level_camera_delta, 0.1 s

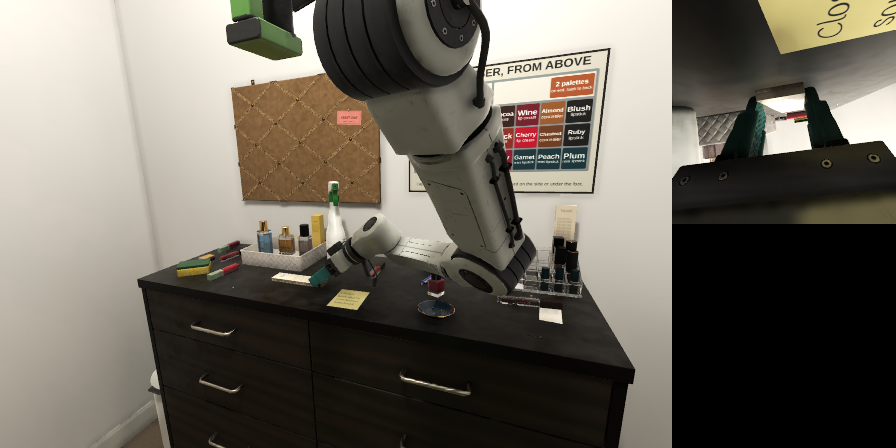R -62 341 875, -71 62 34, -43 1 -90, 42. Base. Camera 361, -1 22 98, 100 5 0

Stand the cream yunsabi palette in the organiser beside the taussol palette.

R504481499500500500494 B500500500
